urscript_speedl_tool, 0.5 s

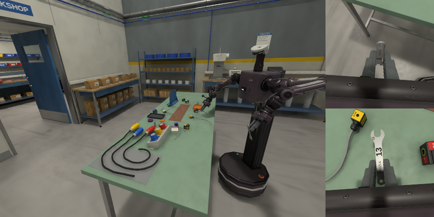R 429 580 1465, -55 83 -4, -7 1 100, 13. L 570 459 797, -60 79 -11, 4 17 99, 13. Base. Camera 652, -1 35 94, 100 4 0

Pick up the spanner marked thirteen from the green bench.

speedl(in_tool([0.150, -0.085, -0.064, 0.14, 0.03, -0.21]), a=5) # right
rq_move(255) # right
speedl(in_tool([0.000, 0.000, 0.001, 0.00, 0.00, 0.00]), a=5) # left
rq_move(255) # left
set_base([0.000, 0.000, 0.000])
